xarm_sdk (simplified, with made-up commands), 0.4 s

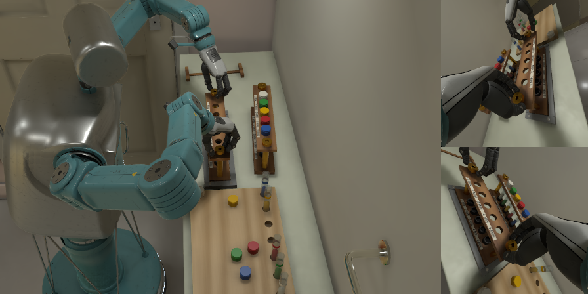R 442 -57 126, -1 -1 -100, 89 47 -1, 30, tips 15 25 124, 21 69 126, 4 69 125. L 448 191 126, 0 1 -100, -60 80 1, 27, tips 16 -27 124, 22 -69 125, 4 -68 125. Base. Camera 367 -965 1066, 6 70 -72, 100 -8 0
right.set_servo_cartesian([442.1, -57.1, 125.7, -179.4, 0.3, 117.7])
right.set_gripper_position(263)
right.move_thumb(14.8, 24.5, 124.1)
right.move_index(21.3, 69.4, 125.5)
right.move_middle(3.6, 69.1, 125.0)
left.set_servo_cartesian([448.4, 190.8, 126.4, 179.7, 0.5, -143.5])
left.set_gripper_position(239)
left.move_thumb(15.5, -26.7, 123.6)
left.move_index(21.6, -69.2, 125.2)
left.move_middle(3.8, -68.3, 124.8)
base.move(0.0, 0.0, 0.0)

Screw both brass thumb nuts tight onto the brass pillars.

right.set_servo_cartesian([442.4, -57.3, 126.1, -179.6, -0.1, 161.1])
right.set_gripper_position(264)
right.move_thumb(15.1, 24.8, 124.2)
right.move_index(21.3, 69.6, 125.5)
right.move_middle(3.6, 68.7, 125.0)
left.set_servo_cartesian([448.6, 189.9, 126.7, 179.9, -0.1, -99.7])
left.set_gripper_position(262)
left.move_thumb(15.5, -24.3, 123.6)
left.move_index(21.4, -68.6, 125.1)
left.move_middle(3.8, -68.9, 124.8)
base.move(-0.1, 0.1, 0.0)
